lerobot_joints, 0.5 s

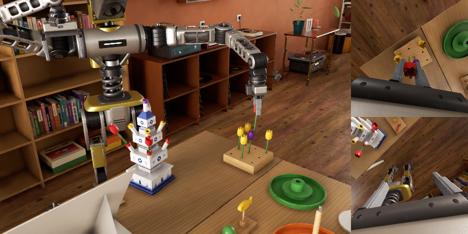R joints 129 59 -81 131 -45 106 -99, 240 -200 1237, 0 0 -100, 0 -100 0, 110. L joints 96 71 -109 76 92 -76 75, 453 511 975, 3 5 -100, 94 -33 1, 25. Torso joints 486. Base. Camera 1525 -210 1505, -87 29 -40, 33 94 -3
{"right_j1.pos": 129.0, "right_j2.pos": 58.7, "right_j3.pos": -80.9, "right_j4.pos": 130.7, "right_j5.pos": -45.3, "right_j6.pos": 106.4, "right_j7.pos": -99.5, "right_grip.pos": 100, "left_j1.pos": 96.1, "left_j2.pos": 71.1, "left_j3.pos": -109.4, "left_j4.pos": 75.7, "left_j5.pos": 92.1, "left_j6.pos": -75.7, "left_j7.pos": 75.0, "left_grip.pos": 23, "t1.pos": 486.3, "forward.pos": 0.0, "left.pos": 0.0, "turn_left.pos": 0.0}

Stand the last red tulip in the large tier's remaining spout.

{"right_j1.pos": 129.0, "right_j2.pos": 58.7, "right_j3.pos": -80.9, "right_j4.pos": 130.7, "right_j5.pos": -45.3, "right_j6.pos": 106.4, "right_j7.pos": -99.5, "right_grip.pos": 100, "left_j1.pos": 105.3, "left_j2.pos": 72.5, "left_j3.pos": -106.1, "left_j4.pos": 91.0, "left_j5.pos": 98.7, "left_j6.pos": -87.9, "left_j7.pos": 90.5, "left_grip.pos": 0, "t1.pos": 486.2, "forward.pos": 0.0, "left.pos": 0.0, "turn_left.pos": 0.0}
